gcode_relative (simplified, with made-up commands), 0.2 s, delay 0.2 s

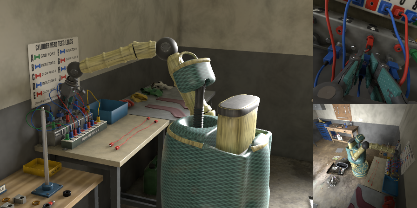R 836 38 964, 35 7 -94, -20 98 0, 15. Base. Camera -654 1433 1561, 52 -81 -27, -84 -55 2

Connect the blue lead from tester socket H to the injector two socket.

G91 G1 X0.5 Y-0.2 Z-8.6 A0.0 B1.1 C0.0 S0.1
